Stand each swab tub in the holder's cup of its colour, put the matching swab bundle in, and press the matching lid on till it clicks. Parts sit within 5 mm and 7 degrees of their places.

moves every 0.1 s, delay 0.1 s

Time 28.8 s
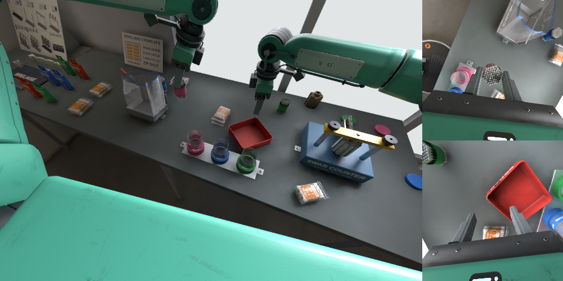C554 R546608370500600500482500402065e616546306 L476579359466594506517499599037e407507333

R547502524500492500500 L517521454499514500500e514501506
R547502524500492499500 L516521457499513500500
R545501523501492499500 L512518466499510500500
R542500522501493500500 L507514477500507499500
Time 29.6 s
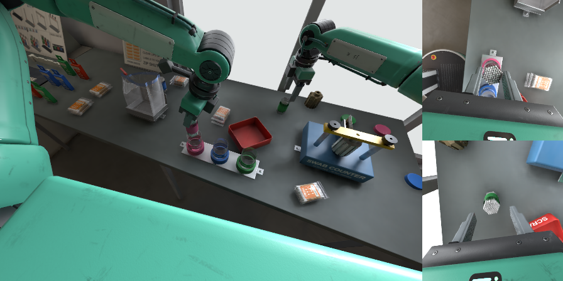C554 R579610388500600499501499400065e620549303 L484591337469594514540499592037e414508336

hold
hold
hold
hold
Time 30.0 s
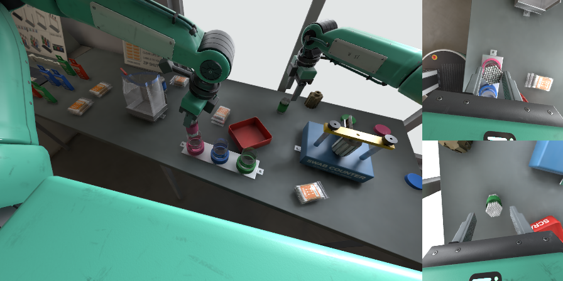C554 R579610388500600500501500400065e620548303 L484591337469594514540500592037e415508336

R498499499
hold
hold
hold
R497506497 L501501501
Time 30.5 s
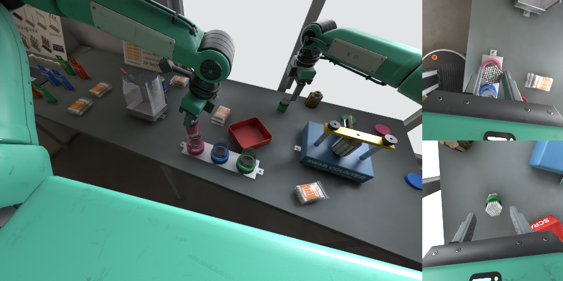C554 R578610388500600500501500400065e620548303 L484591337469594514540500592037e415508336

R495513496 L502504502
R496519497 L502507501
R499519499500500499484e495507504 L501508500
R500513499 L500510499
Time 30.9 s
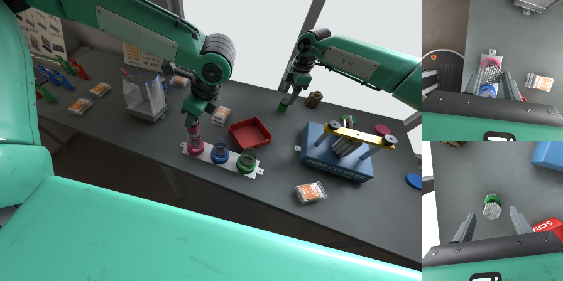C554 R577617387500600500501500400059e619551304 L485593338469594514540500592037e416509337

R500505499501500500476 L499513499
L499521499
L500528499e509513509
L500528499
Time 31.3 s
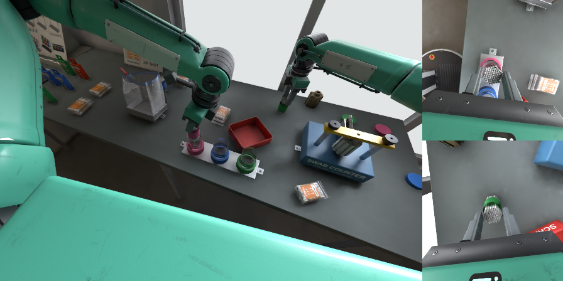C554 R577618387500600500501500400038e620551304 L485602338469594513540500592037e418513340

L500522499
L500513498
R499498499 L500504499501500500517
R499491499
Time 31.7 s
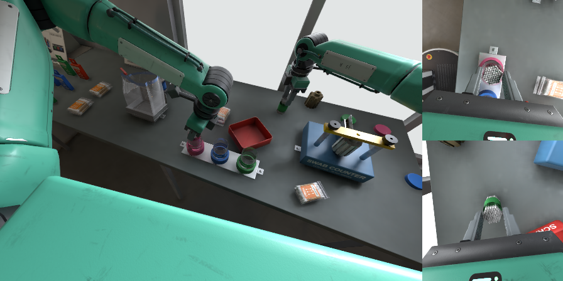C554 R577618387500600500501500400038e619551304 L485609338468594514540500592044e420517342

R498481497
R493470489
R486464479 L499498499
R479468470 L499489500
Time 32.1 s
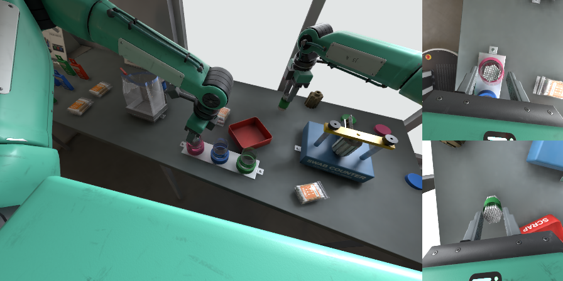C554 R574608383500600501501501400038e622546301 L485609338468594514540500592054e420516342

R475475463 L497479504500501500500
R472481459 L492470515500503500500
R471484458 L486465526500506500500
R470487458 L480466535500508500500
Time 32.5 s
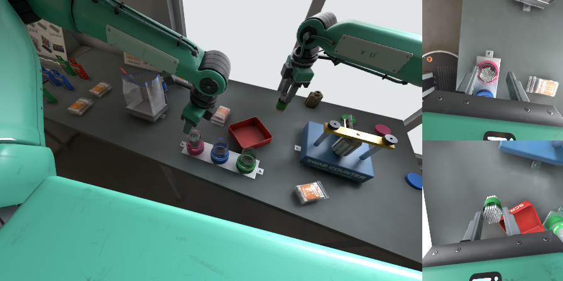C554 R563599367500600501501501400038e626541297 L482597344469594516544500590054e412512338

R470488458 L477472541499508499500e469496487
R469488458 L477476544498508497500
R469488458e498488499 L478479544496509494500
R470488457 L477481544495510492500
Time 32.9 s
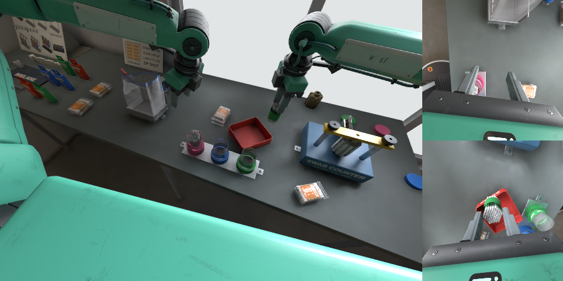C554 R551594349500600501501501400038e628537295 L473587362476596515555500583054e398513332

R470489457 L476483544495510492503
R469490457 L477485545495510493500
R470493457 L478487545494510493503e489511498
R471497458 L477490546493510493500e494511501
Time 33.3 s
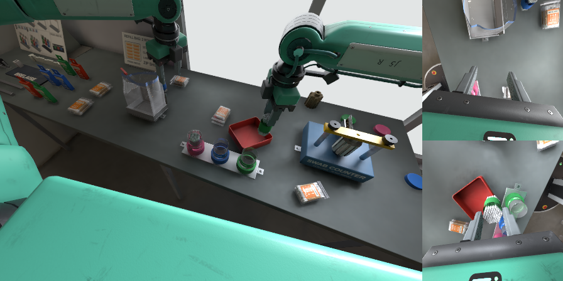C554 R539590331501600500501500400038e626533296 L463580382489599509567500575059e389519329

R473500461 L476494546494510493500e499512505
R479504470 L475498546494510494500e505513509
R487506480 L476502545495510495503e511513512
R495505490 L477510545497510497500e515514514
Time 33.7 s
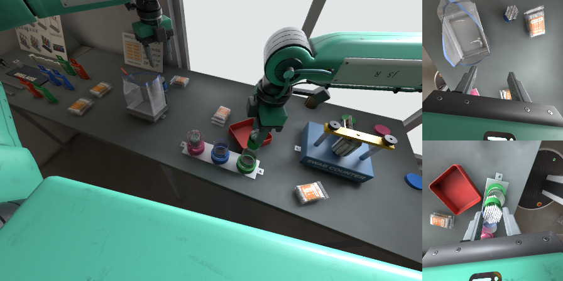C554 R530592318501600500501500400038e621531300 L452579402500600500577500564062e390524332

R499501496 L477518543500509499500
L480528538501508501500
L483537532501507501500
L487544525501506501500
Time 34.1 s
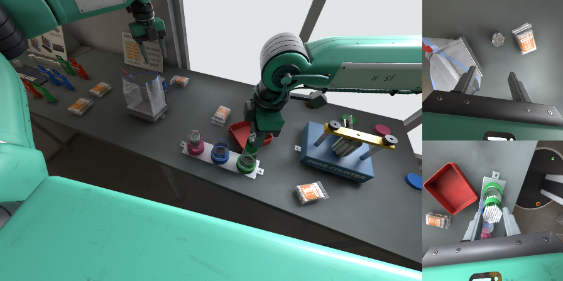C554 R529592318500600500501500400038e621531300 L442591419501600499584500555062e395532338

L490545519501505500500e514522512
L495537511
L498525505
L500512501
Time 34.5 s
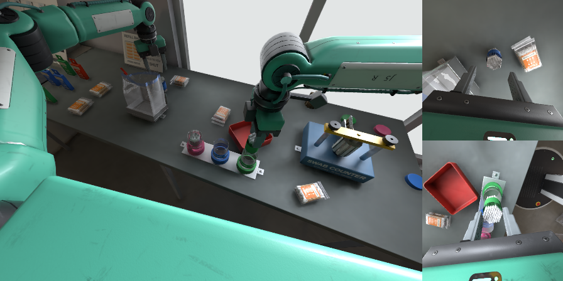C554 R529592318500600500501500400038e621531299 L439607425501600500586500551062e399539341

hold
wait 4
R501500499 L501499498
R502500499
hold
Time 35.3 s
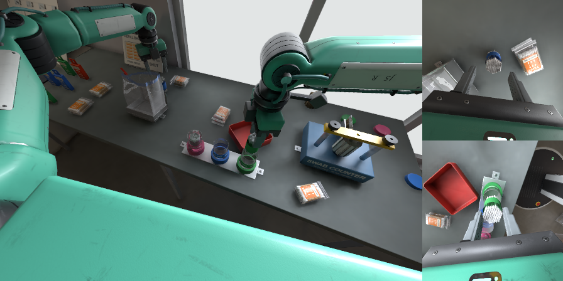C554 R529592318500600500501500400038e621532300 L439608425501600500586499551062e399540341

hold
hold
R501508499 L501506500500501501500
R501519499 L502513502
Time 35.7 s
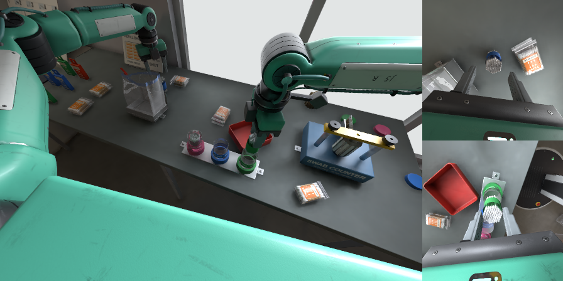C554 R530594318500600500501500400038e621532300 L439609425500600500586500550062e399540342

R501530499 L502519502
R501535499 L501519500500500500487
R501534499 L500512498
R501527498 L500504498
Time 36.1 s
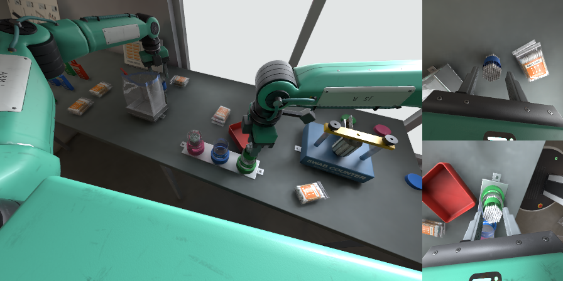C554 R530607318500600500501500400038e621540301 L439617426500600500587500550049e400544342

R500515498501499500500e499507502
hold
hold
R501499499 L501499499500500500486
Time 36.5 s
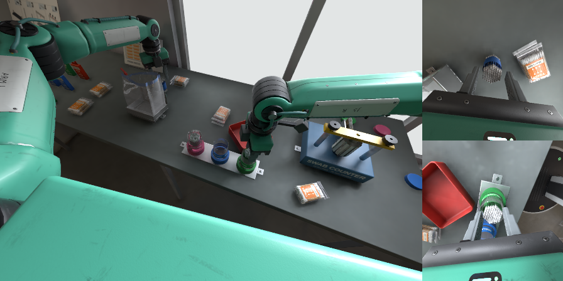C554 R530611318500600500502500400038e621542302 L439617426500600500587500550049e400544342

R501500499
hold
hold
R500499499500500500517 L500499498500500500497
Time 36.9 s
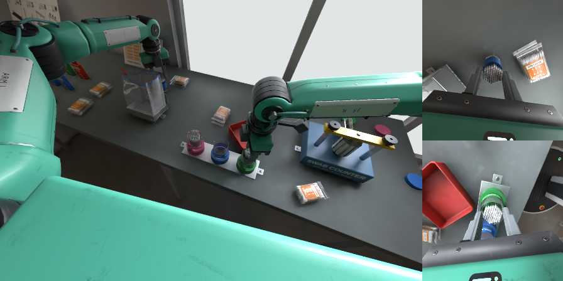C554 R530612318500600500502500400038e621542302 L439617426500600500587500550038e400544343

hold
R501500499
R501500499
hold
hold
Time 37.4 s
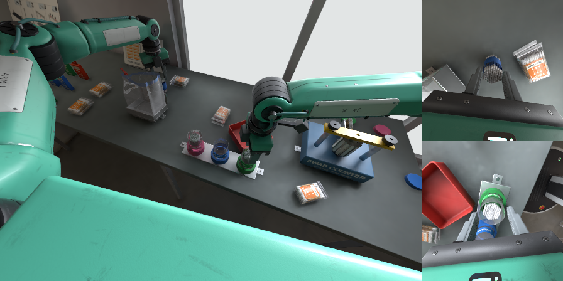C554 R530612318500600500502500400055e621542302 L439617426500600500587500550038e400545342

R501498499 L501497499
R504490500 L502489498
R510481501 L505479497
R523475504 L516471491e504485499
R536473508 L529469484e507481500
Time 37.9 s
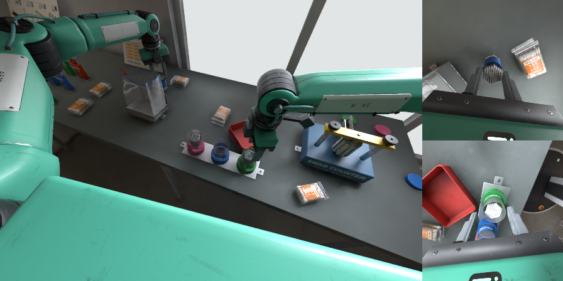C554 R535605319500600500502500400055e625539298 L442610424500600500586500550038e400541342

R545474511 L540473478
R549478512 L544481475
R550481512 L545488471
R550482512e526497467 L544490469e510490502
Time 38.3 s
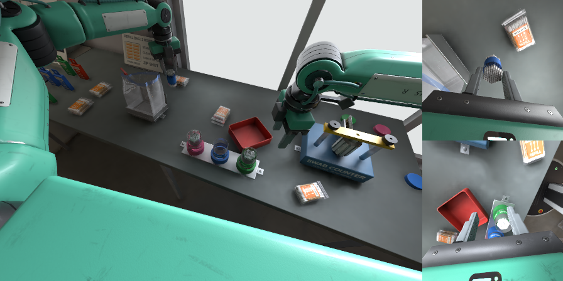C554 R554596325500600500502500400055e638537284 L459602415500600500587500550038e402535342

R550484512e523498469 L542491466e511490502
R551487512500500500503e520501471 L541491464e512490502
R551489513e517503473 L539493462e511492502
R552490514 L537492461e511491502
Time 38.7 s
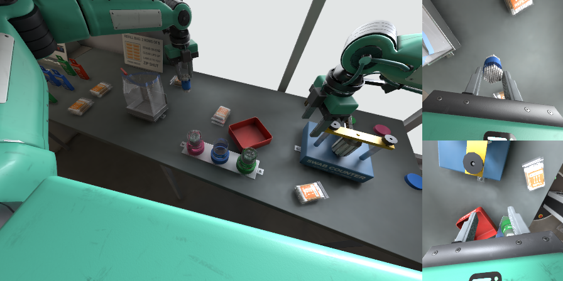C554 R575590331500600500502500400058e648537271 L477599400500600500587500550038e405530342

R551493513 L535492459e510491501
R551495513500500499505 L532491457e510491501
R552497513 L530491455e511491501
R552498513 L528492453e510490500
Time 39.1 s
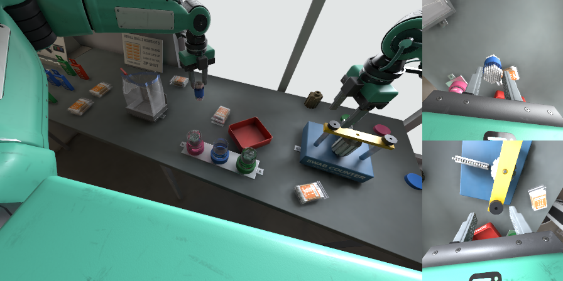C554 R597588337500600500502500400063e652539261 L491596382500600500587500550038e409525342

R552500513 L524492452e510490500
R551500514500501500505 L521491451e509489499
R551502513 L519492450
R550505513 L517492449
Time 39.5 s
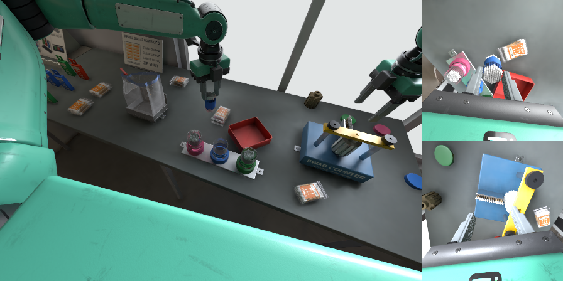C554 R620589344499600500501500400068e655541256 L501592362500600500587500550038e412520341

R550510513 L514492448
R549514513501500499505 L512493447e511487498
R547518513 L509494449
R545522513 L506495452
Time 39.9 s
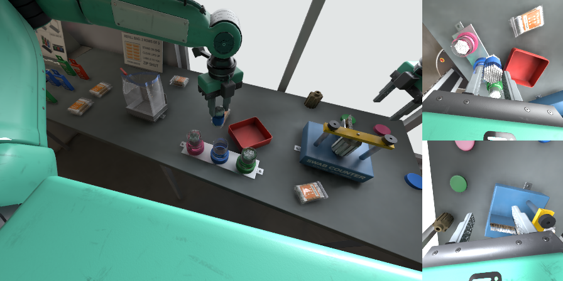C554 R641595350500600500501500400073e655544256 L507590340500600500587500550038e416514341

R543526512 L504500463
R541529512 L501504475
R541531512e494509517 L500503487
R540531512
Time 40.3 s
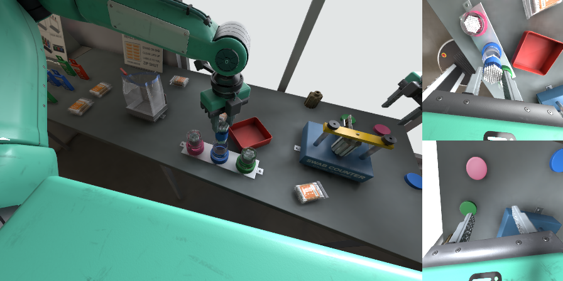C554 R660607355500600500501500400073e653548261 L508591329500600500587500550038e419513341

R539529512
R535529511
R527523508
R518516506
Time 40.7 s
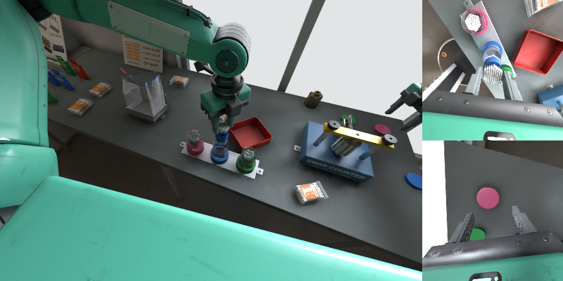C554 R675620359500600500501500400073e650554269 L508591329500600500587500550038e419513340

R508507503
hold
hold
hold
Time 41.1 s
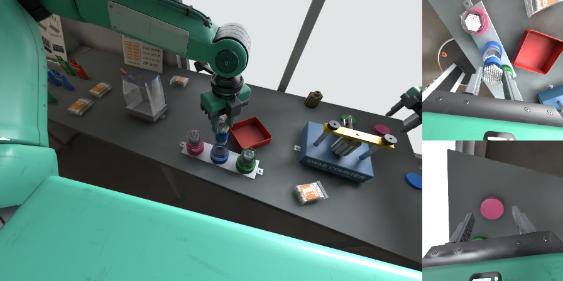C554 R678622360500600500501500400073e649555271 L508591329500600500587500550038e419513340

hold
R497498500 L498500500
R496498501 L497501500
hold
hold
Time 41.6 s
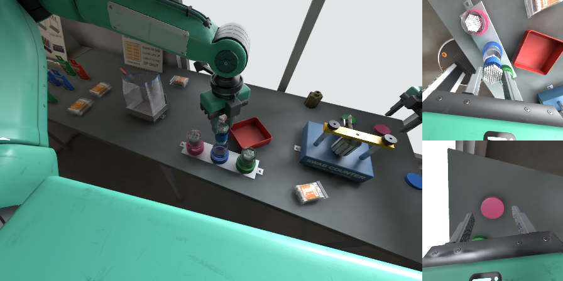C554 R677622361500600500501500400073e649555271 L508591329500600500587500550038e418513340

R499498499
hold
R498499499 L499501499
R496504499 L499509499
R494510499499500500500 L499519499
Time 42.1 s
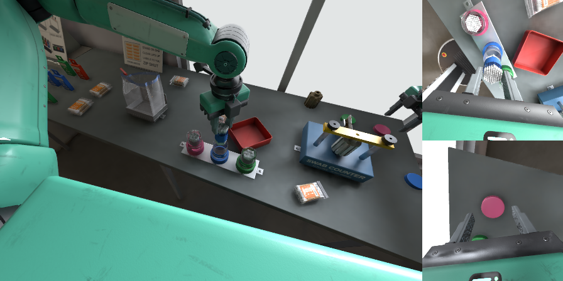C554 R677623361500600501501501400073e649555271 L508593329500600500587500550038e419514341

R495518500 L499529499e507512507
R496522500 L499534499e509513507
R498521499 L499533499
R499515499501500500493 L499526499
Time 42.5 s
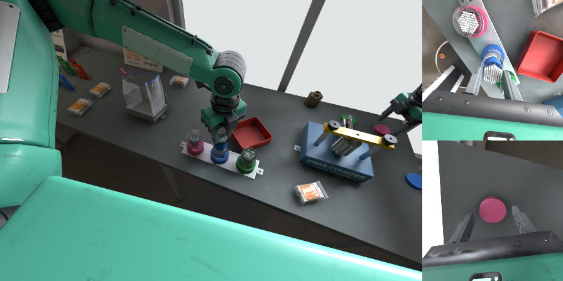C554 R675631361500600499501499400073e648559272 L508606329500600500587500550038e422519344

R499508499 L498514499
R499503499 L499504499
hold
R498498499 L499499499
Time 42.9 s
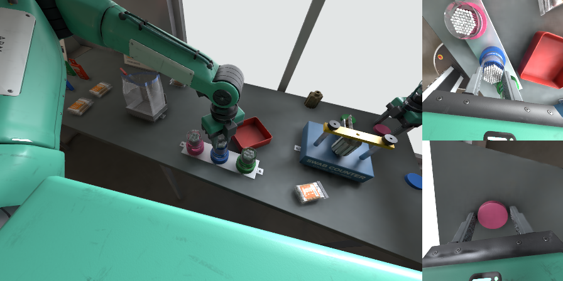C554 R675634361500600500501500400066e648560272 L508610329500600500587500550038e423521345

R498498499500500500484 L499499499501499500517
hold
L499500499500500500500
R499499499
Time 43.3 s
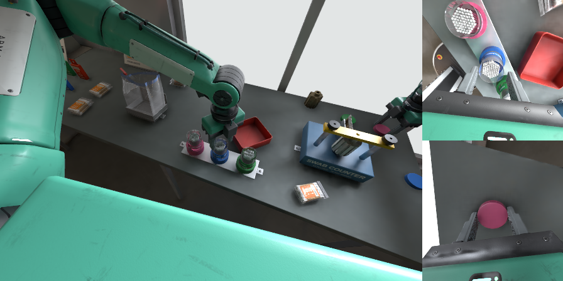C554 R675634361500600500501500400054e648560272 L508610329500600500586500551055e423521345

R499499499500500500494
hold
L498497500
L494490501
R499496499 L486483502
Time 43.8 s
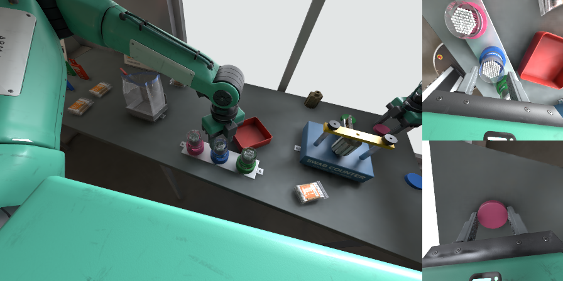C554 R675634361500600500501500400054e648560272 L508609329500600500586500551055e422521344

R498488499 L471481506
R496476499 L457483510
R488463498 L449488511e444501481
R478456496 L446492512500500500511e444503477
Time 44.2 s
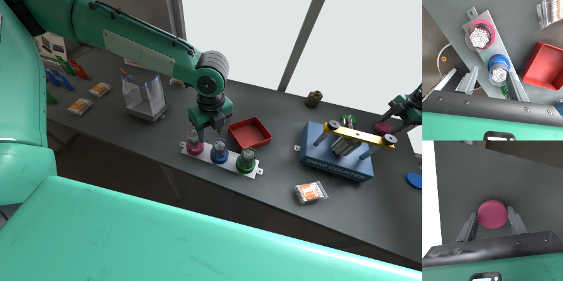C554 R674628361500600500501500400054e649556270 L494602332500600500586500551055e402520338

R468457495 L446494512
R462461495 L447495512500500500511
R457464495 L447497512
R455466494 L446497513500500501511e452516467
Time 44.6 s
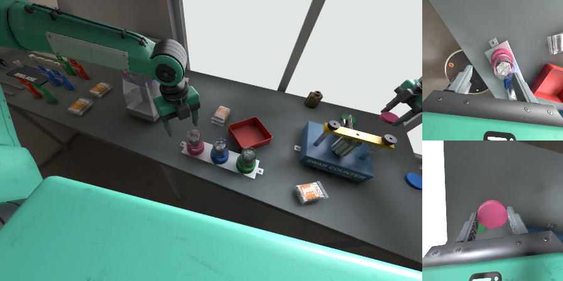C554 R661611359500600501501501400054e652549264 L472600338501600500586499550077e379525325

R454468494 L446496512e456517465
R454470494 L447496512500500501511e458518463
R452471493 L447496513e462519462
R451473494e496486506 L447496513500500500511
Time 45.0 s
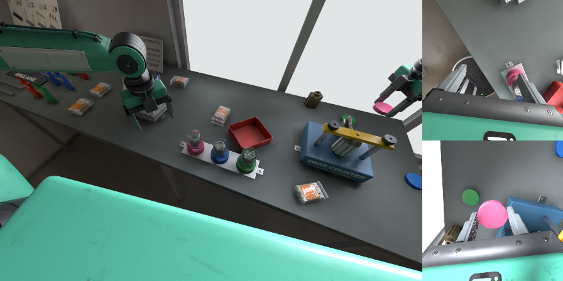C554 R642598357500600500501500400054e653544263 L450599343500600500586500550099e361533309

R451476494499500499500 L447496513
R450478493500500498500 L447496513
R449483493500500498500 L448496513
R448487493500500498500 L452496512
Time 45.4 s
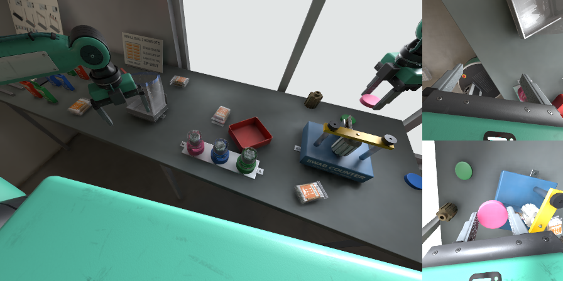C554 R621588354502600500501500400054e651539266 L427598349501600499586499550110e350544293

R447492493500500498500 L462497509
R446495493500500498500e487490520 L475497506501500501500
R447498493500500498500 L488498503
R447500493500500498500
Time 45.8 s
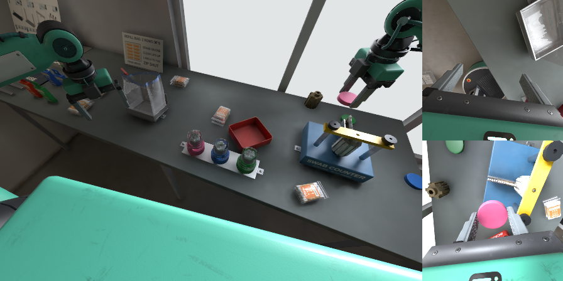C554 R598585351506600500501500400054e646535274 L413597352501600500586499550110e347549286

R447502493500499498500
R447503493500499498500
R447505492500500498500e475492529
R447506492
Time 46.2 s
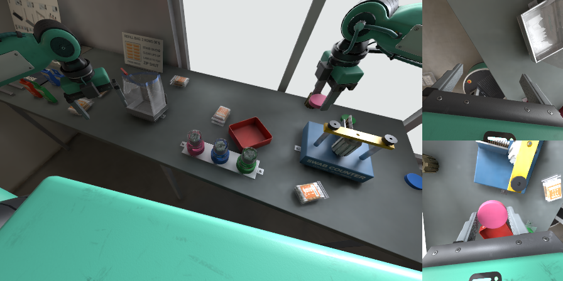C554 R576586348510600500502500400054e637533285 L413597352500600500586500550110e347549287

R447507493500500498500
R447508493500500498500
R447509493500500498500
R448509492500500498500
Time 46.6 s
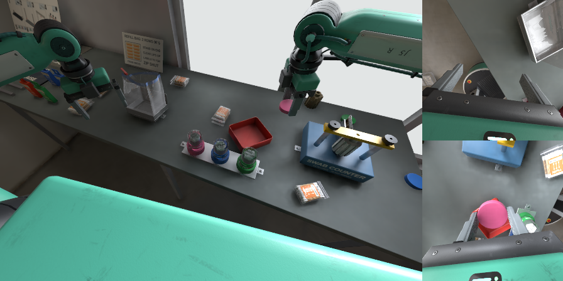C554 R553590345513599500502500400054e624531298 L413597352500600500586500550110e347549287

R448509492500500498500
R448509493500500498500e458499527
R448509493e455499525
R448509493501500498500
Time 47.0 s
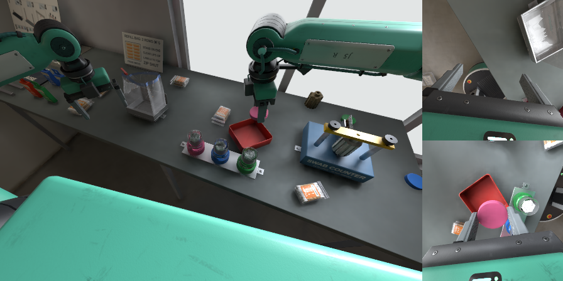C554 R531594342517599500501499400054e606531309 L413597352500600500586500550110e347549287

R448509492501500498500
R448509492500500498500
R448509492500500498500
R448510493
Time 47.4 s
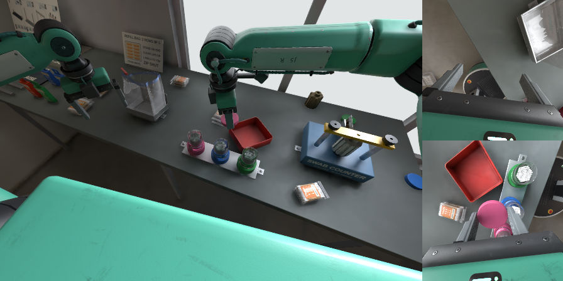C554 R508598339520598500501499400054e585532317 L413597352500600500586500550110e347549287

R449511493501500498500
R454511493
R465510494
R478508496500500500500
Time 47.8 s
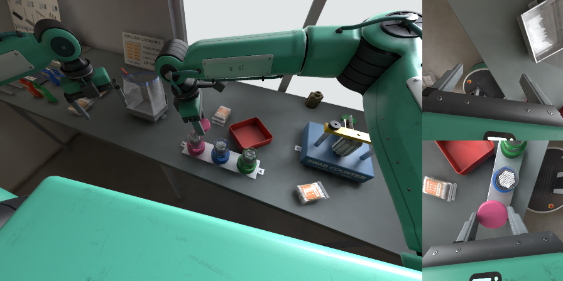C554 R488603337523597500501500400054e566535320 L413597352500600500586500550110e348549287

R491504498
R498501499
hold
hold
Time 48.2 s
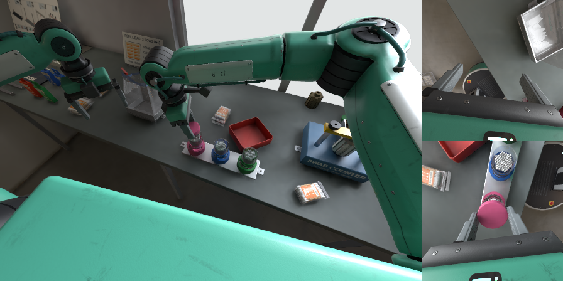C554 R484605336523597500501500400054e563536321 L413597352500600500586500550110e348549287

hold
hold
R502499498
R503500497 L502498498
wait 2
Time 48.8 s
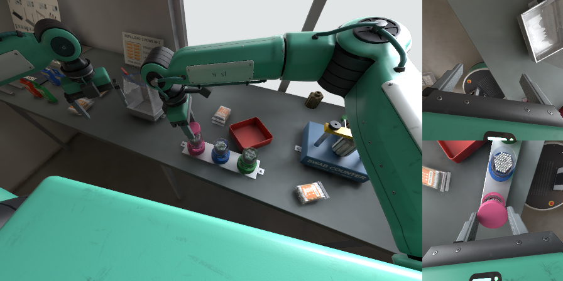C554 R484605336523597500501500400054e563536321 L413597352500600500586500550110e348548287

R501499499
hold
R502500499
R503504499
R503508500
R502510500
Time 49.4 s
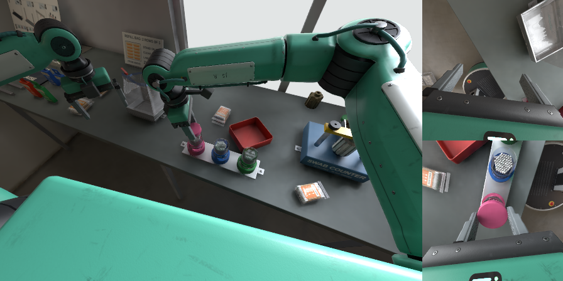C554 R485607336523597500501500400054e564537321 L413596352500600500586500550110e348548287

R501509499
R501507499
R501505499
R502502499
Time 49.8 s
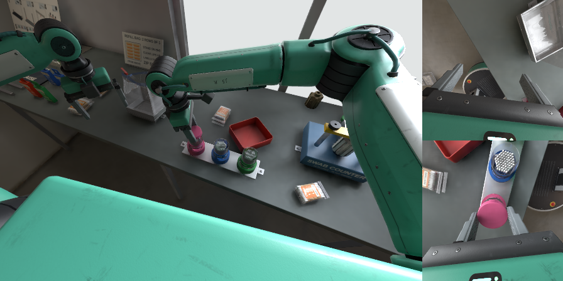C554 R485611336523597500501500400054e564539321 L413597352500600500586500550110e348548287

R503500499
R504500499
R503501499500500502500
R502502499500500507500
